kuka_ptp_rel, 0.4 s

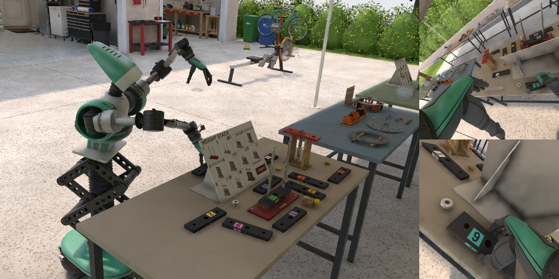R joints 113 11 -115 91 63 -75 110, 567 21 27, 1 2 -100, 94 -35 1, 50, tips 15 15 125, 21 80 125, 4 79 126, -12 78 121, -28 88 110. L joints 149 60 -89 105 97 -98 46, 459 232 417, 0 0 -100, -100 0 0, 96, tips 15 12 123, 21 -106 124, 4 -106 125, -13 -107 122, -28 -104 102. Torso joints 184. Base. Camera 855 -1804 907, -14 92 -37, 98 17 5

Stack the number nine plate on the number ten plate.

R: PTP_REL {A1 0.42, A2 0.40, A3 0.41, A4 0.35, A5 0.38, A6 -0.07, A7 -0.87}
R: GRIP(35.1)
L: PTP_REL {A1 0.03, A2 0.03, A3 0.03, A4 0.06, A5 0.02, A6 -0.03, A7 0.03}
